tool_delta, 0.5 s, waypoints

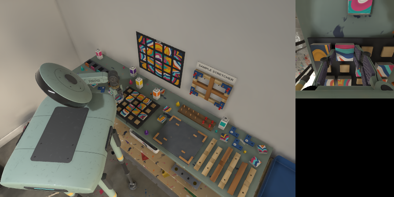R -283 1128 940, 0 100 0, 64 0 77, 52. Base. Camera 1162, -3 77 64, 100 4 0

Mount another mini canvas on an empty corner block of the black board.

R509500467500500500500 B500500500
